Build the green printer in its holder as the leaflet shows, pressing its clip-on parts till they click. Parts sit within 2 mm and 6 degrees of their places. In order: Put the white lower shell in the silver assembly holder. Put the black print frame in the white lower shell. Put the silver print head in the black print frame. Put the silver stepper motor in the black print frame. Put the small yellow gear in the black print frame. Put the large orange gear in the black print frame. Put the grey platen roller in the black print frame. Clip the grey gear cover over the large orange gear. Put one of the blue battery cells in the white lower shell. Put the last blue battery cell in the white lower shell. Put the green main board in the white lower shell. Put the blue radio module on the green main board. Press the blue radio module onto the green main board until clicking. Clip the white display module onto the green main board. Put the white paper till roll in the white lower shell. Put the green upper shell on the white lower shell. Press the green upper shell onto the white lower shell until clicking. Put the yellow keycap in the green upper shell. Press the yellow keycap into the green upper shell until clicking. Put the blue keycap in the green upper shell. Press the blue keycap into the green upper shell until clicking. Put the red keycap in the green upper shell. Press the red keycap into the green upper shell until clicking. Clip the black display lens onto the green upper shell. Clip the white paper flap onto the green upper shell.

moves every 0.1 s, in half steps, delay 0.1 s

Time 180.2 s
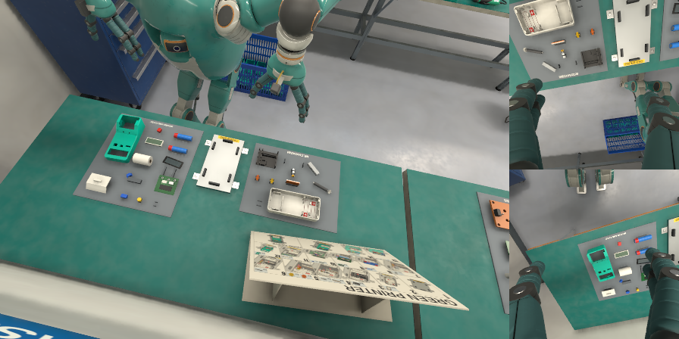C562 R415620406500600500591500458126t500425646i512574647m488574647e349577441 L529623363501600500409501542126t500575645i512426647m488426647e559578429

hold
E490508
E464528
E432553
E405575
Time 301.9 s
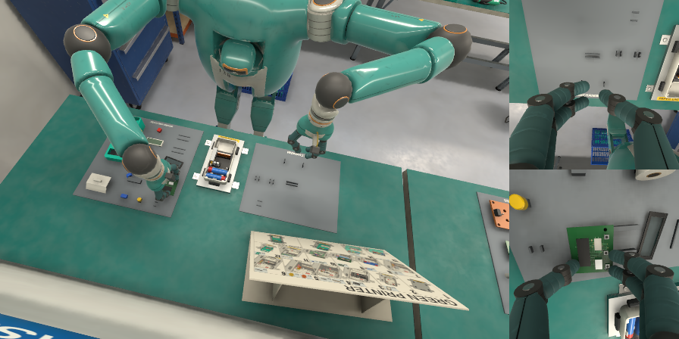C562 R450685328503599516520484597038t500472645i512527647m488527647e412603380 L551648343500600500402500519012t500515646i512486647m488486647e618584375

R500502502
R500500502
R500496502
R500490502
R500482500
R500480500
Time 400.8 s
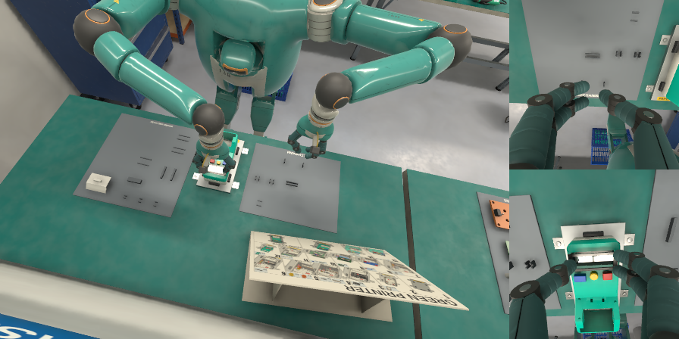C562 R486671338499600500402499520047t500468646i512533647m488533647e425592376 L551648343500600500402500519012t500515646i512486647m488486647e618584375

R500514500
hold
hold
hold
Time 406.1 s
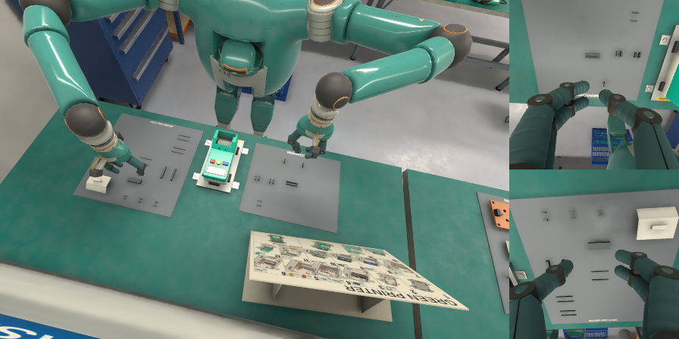C562 R419670332500600500402500520054t500464645i512535646m488535647e389592398 L551648343500600500402500519012t500515646i512486647m488486647e618584375

R409526492
R425520493
R444516495
R460512496
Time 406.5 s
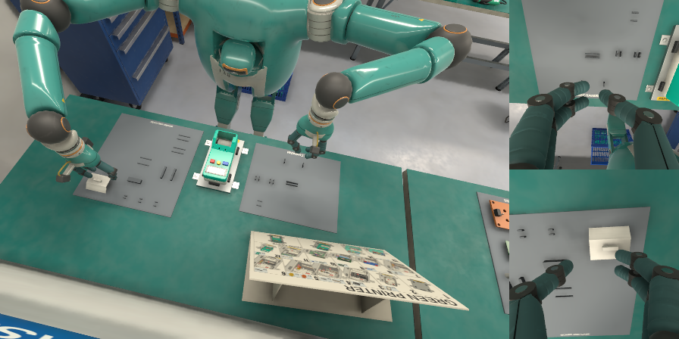C562 R399675330500600500402500520054t500464645i512535646m488535647e385597401 L551648343500600500402500519012t500515646i512486647m488486647e618584375

R481506498
R496502499
hold
hold
R500514500498500500500
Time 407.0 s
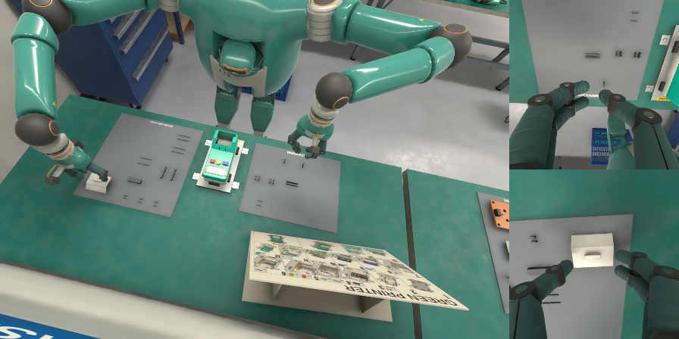C562 R393677329500600500402500520054t500464645i512535646m488535647e385598401 L551648343500600500402500519012t500515646i512486647m488486647e618584375

R500526500
R502526500
R502518500t500504500i500496500m500496500
R500510500t500511500i500489500m500489500
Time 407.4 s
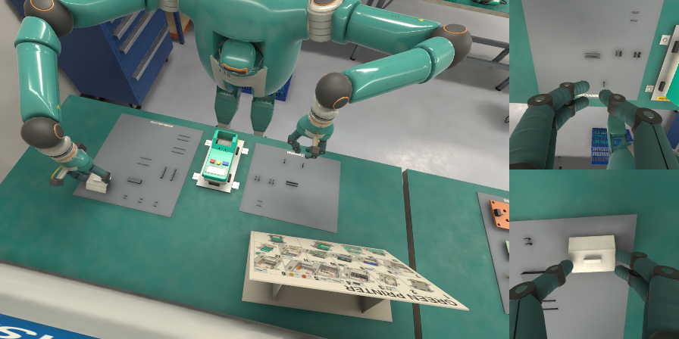C562 R394681329500600500402500520054t500464645i512535646m488535647e385600401 L551648343500600500402500519012t500515646i512486647m488486647e618584375

Rt500503500i500497500m500497500
Rt500507499i500495499m500494499
Rt500507498i500495499m500494499
R500502500
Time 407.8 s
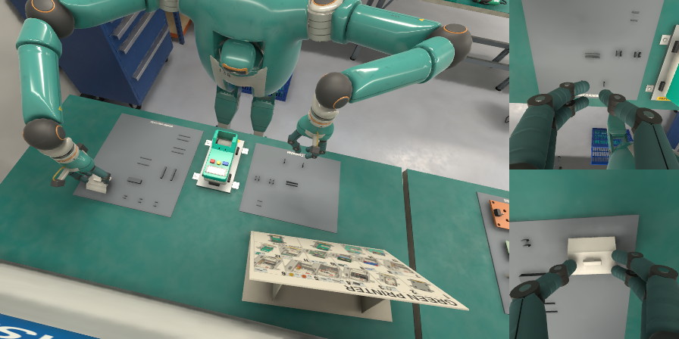C562 R394682329499600499402500520045t500468645i512531646m488530647e385601401 L551648343500600500402500519012t500515646i512486647m488486647e618584375

R500498500e502492498
R500494500
R500488500
R500484500
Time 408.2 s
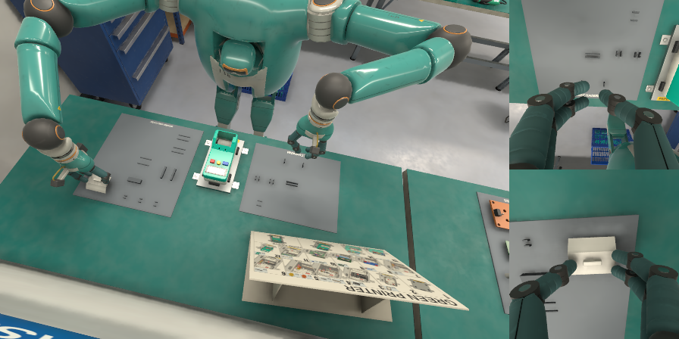C562 R394681329499600499402500520045t500469645i512531647m488530647e385600401 L551648343500600500402500519012t500515646i512486647m488486647e618584375

R500482500
R500480500
R500480500
R500486500
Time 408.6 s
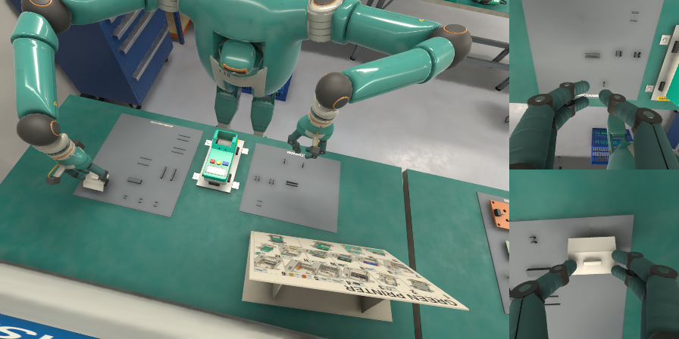C562 R394677329499600499402500520045t500469645i512531647m488530647e385598401 L551648343500600500402500519012t500515646i512486647m488486647e618584375

hold
hold
hold
R520494510
R542488518
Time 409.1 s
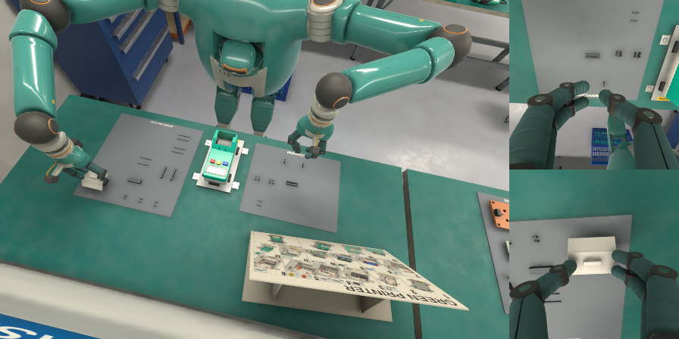C562 R394676329500600499402500520045t500469645i512531647m488530647e384597402 L551648343500600500402500519012t500515646i512486647m488486647e618584375

R562480526
R582478530
R597474535502500500500
R606472540e511472494
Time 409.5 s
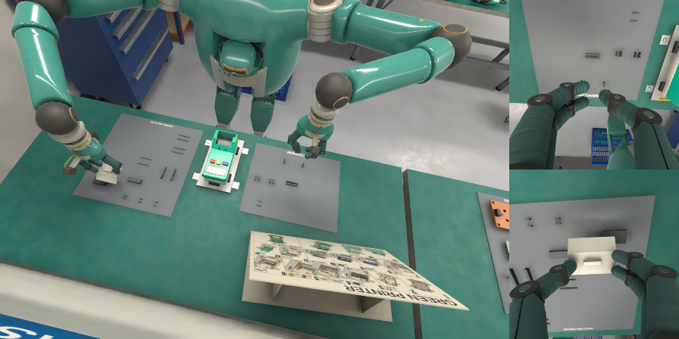C562 R407672335499600499402499520045t500469645i512531647m488530647e383593404 L551648343500600500402500519012t500515646i512486647m488486647e618584375

R611474543e516472489
R611478543e523476481
R611482543
R611482543
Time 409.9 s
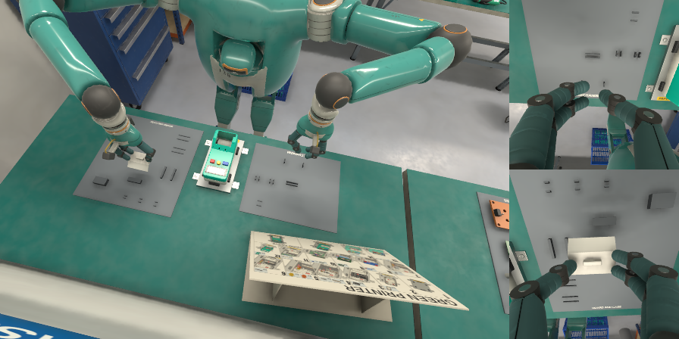C562 R431666344499600500402499520045t500469645i512531647m488530647e387587401 L551648343500600500402500519012t500515646i512486647m488486647e618584375

R610484541
R612486540502500500500
R611488543
R611490543502498498500e565488456
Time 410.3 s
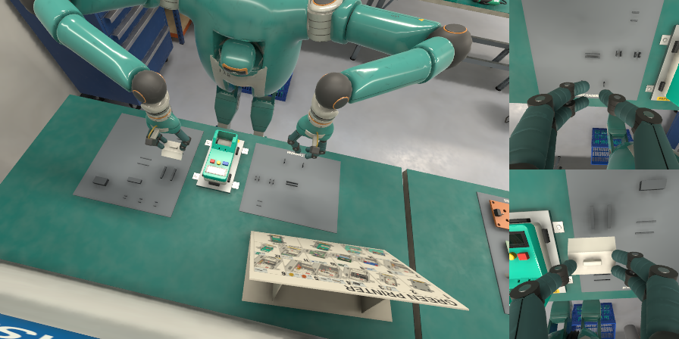C562 R456663353499600500402499520045t500469645i512531647m488530647e396585393 L551648343500600500402500519012t500515646i512486647m488486647e618584375

R608492541502498498500e571490457
R602496538e572494461
R588500533e567494468
R571504528
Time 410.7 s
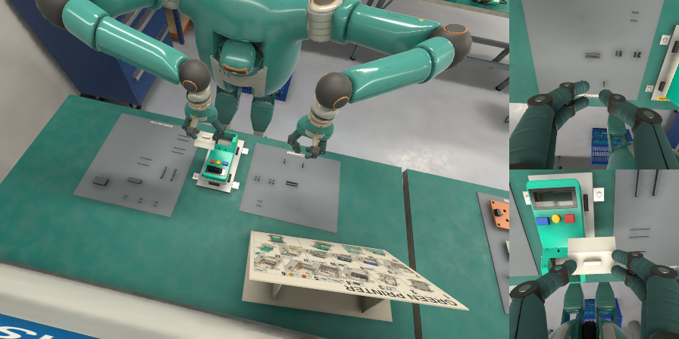C562 R480661362499600501402499519045t500469645i512531647m488530647e411582384 L551648343500600500402500519012t500515646i512486647m488486647e618584375

R551508520
R533510512502500498500
R515508505
hold
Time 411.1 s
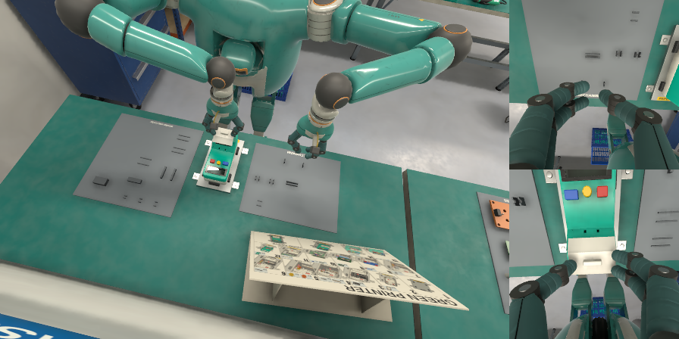C562 R492663367499600501402499519045t500469645i512531647m488530647e421583380 L551648343500600500402500519012t500515646i512486647m488486647e618584375

hold
hold
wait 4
R498500500500500502500
R498502500
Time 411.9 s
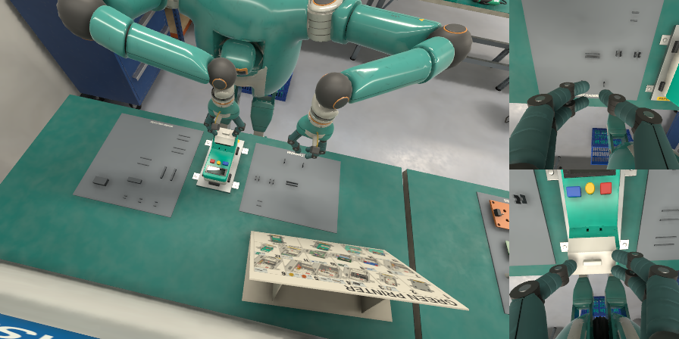C562 R492663367500600502402499519045t500469645i512531647m488530647e421583379 L551648343500600500402500519012t500515646i512486647m488486647e618584375

R500504500
R500506500498500500500
R500510500
R500512500
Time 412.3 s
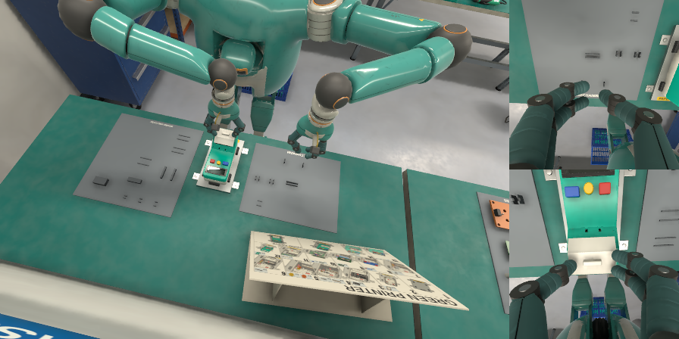C562 R492664367499600501402499519045t500469645i512531647m488530647e421584379 L551648343500600500402500519012t500515646i512486647m488486647e618584375

R500512500
R500512500
hold
hold
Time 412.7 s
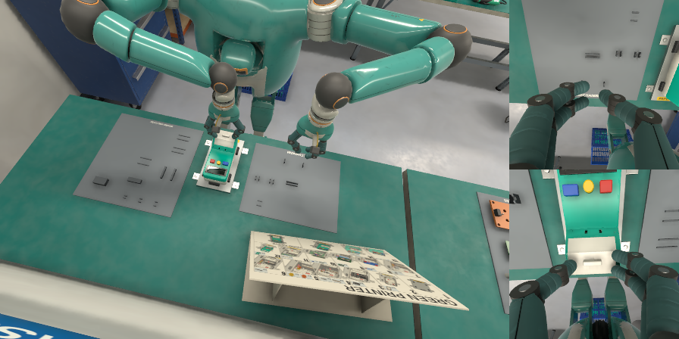C562 R492667367499600501402499519045t500469645i512531647m488530647e422585379 L551648343500600500402500519012t500515646i512486647m488486647e618584375

hold
R500506500
R500510500
R500514500
R500518500
R500522500
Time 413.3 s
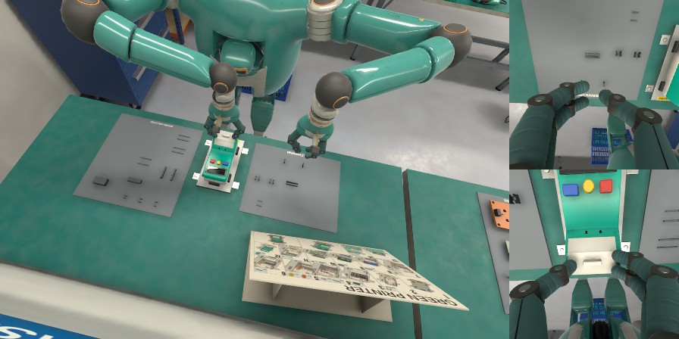C562 R492667367499600501402498519045t500469645i512531646m488531647e422585379 L551648343500600500402500519012t500515646i512486647m488486647e618584375

R498526500
R498528500
R498530500
R498532500
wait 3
R498522500
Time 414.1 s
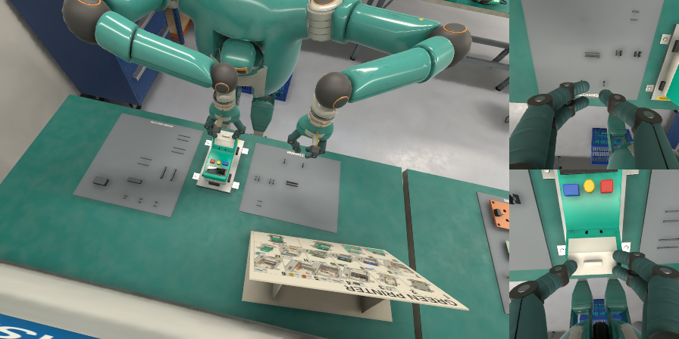C562 R492667367498600500402498519045t500469644i512532646m488532646e422586378 L551649343500600500402500519012t500515646i512486647m488486647e618584375

R498514500
R498506500
R498500500
Rt500504500i500496500m500496500
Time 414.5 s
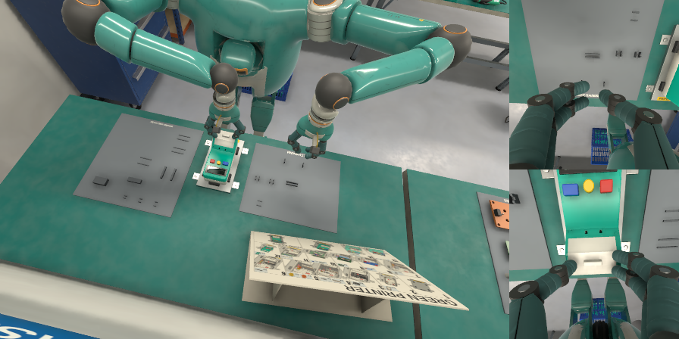C562 R492667367498600501402498519045t500469645i512531646m488531647e422586378 L551649343500600500402500519012t500515646i512486647m488486647e618584375

Rt500499500i500501500m500501500
Rt500496500i500504500m500504500
hold
Rt500495501i500504501m500505500
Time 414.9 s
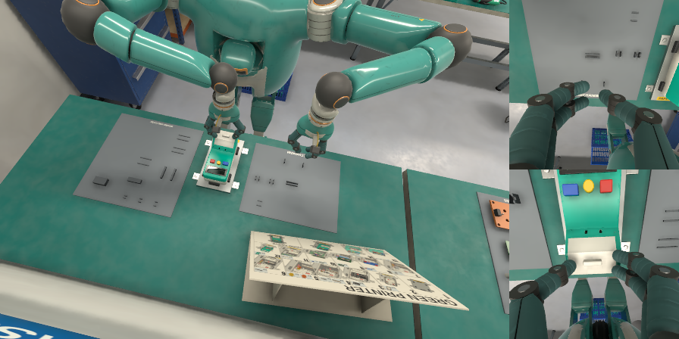C562 R492667367499600501402498519048t500467645i512532646m488532647e422585379 L551648343500600500402500519012t500515646i512486647m488486647e618584375

R500500500i500502500
R500496500m500501500
R500490500t500498500
R500484500t500500499
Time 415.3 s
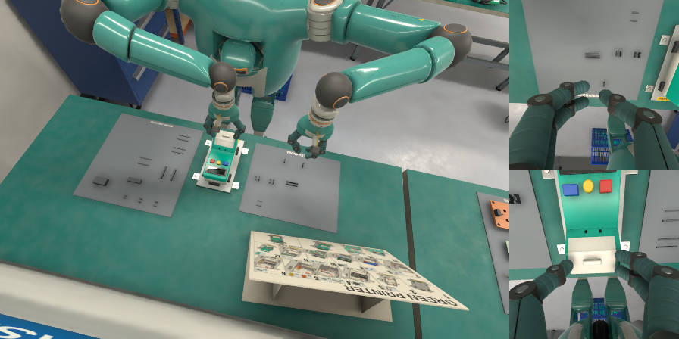C562 R492666367499600501402499519054t500463646i512535647m488535647e421585379 L551648343500600500402500519012t500515646i512486647m488486647e618584375

R500480500t500501500
R502480500
R502482500t500501500
R500488500
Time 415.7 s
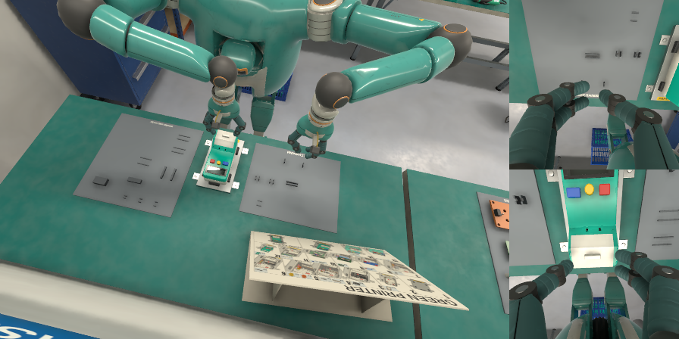C562 R492662367499600501402499519054t500464646i512535646m488535647e421583379 L551648343500600500402500519012t500515646i512486647m488486647e618584375

hold
hold
hold
R500482500t500491500i500508500m500508500
R500460500t500483500i500517500m500517500
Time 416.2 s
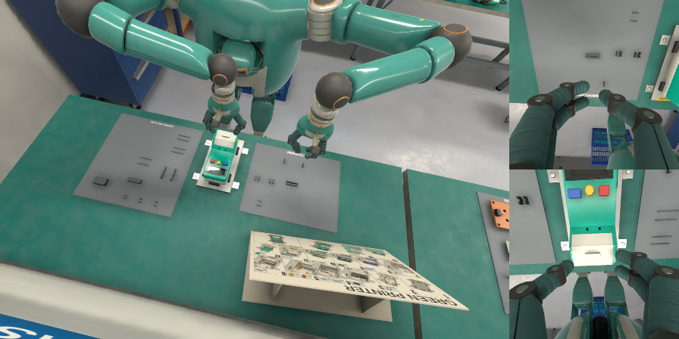C562 R492661367499600501402499519053t500464645i512535646m488535647e421582380 L551648343500600500402500519012t500515646i512486647m488486647e618584375

R496440501t500483500i500517500m500517500e493464514
R487432505i500511500e484460520
R460432512e459464531
R432438518e435468544
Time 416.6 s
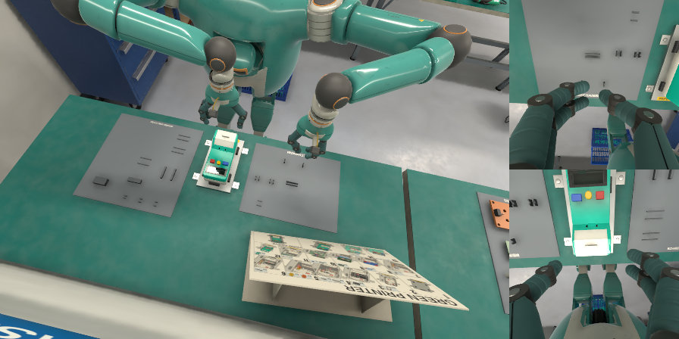C562 R491649368499600501402499519087t500447646i512551647m488551647e419575383 L551648343500600500402500519012t500515646i512486647m488486647e618584375

R415456523e423478552
R413468526
R421480524
R433484520
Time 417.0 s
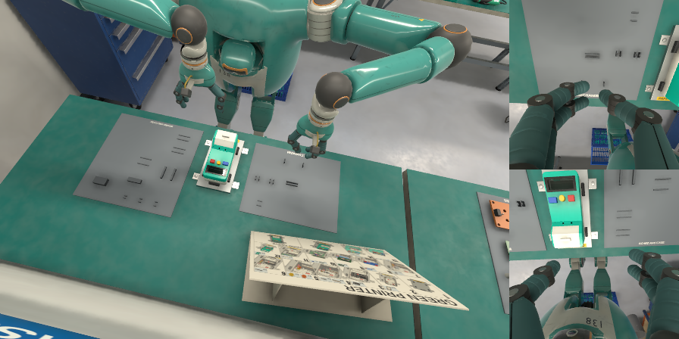C562 R474638373499600501402499519090t500446645i512553647m488553647e402570394 L551648343500600500402500519012t500515646i512486647m488486647e618584375

R448486515
R461490510
R479494506
hold
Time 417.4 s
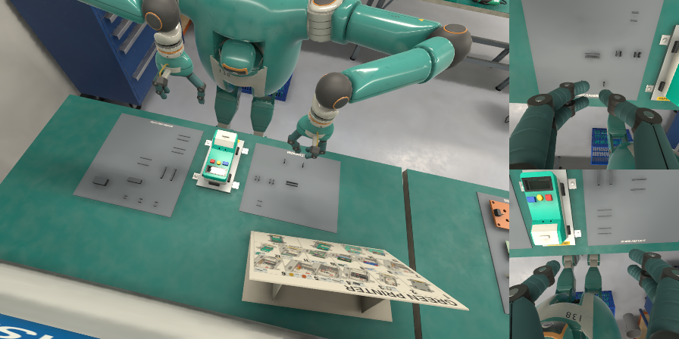C562 R462635376499600501402499519090t500446645i512553647m488553647e392570403 L551648343500600500402500519012t500515646i512486647m488486647e618584375

hold
hold
hold
hold
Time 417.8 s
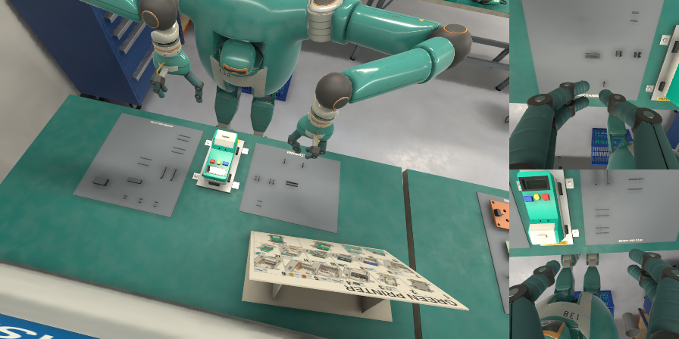C562 R461634377499600501402499519090t500446645i512553647m488553647e391570404 L551648343500600500402500519012t500515646i512486647m488486647e618584375

hold
hold
hold
hold
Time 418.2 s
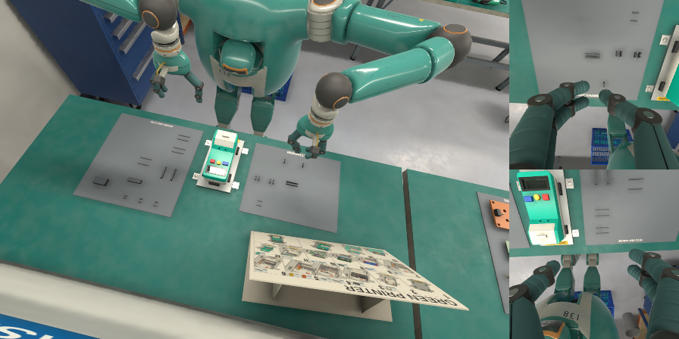C562 R461634377499600501402499519090t500446645i512553647m488553647e391570404 L551648343500600500402500519012t500515646i512486647m488486647e618584375

hold
hold
hold
hold
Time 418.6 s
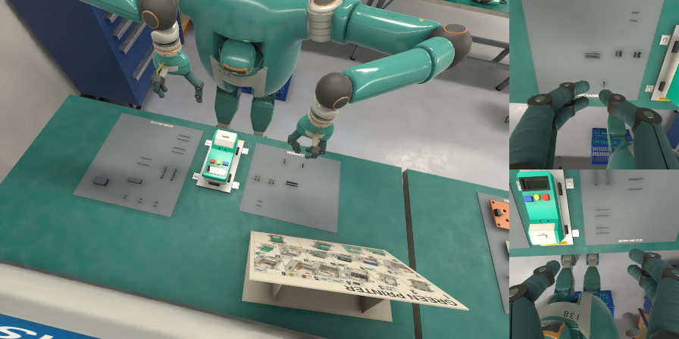C562 R461634377499600501402499519090t500446645i512553647m488553647e391570404 L551648343500600500402500519012t500515646i512486647m488486647e618584375

done
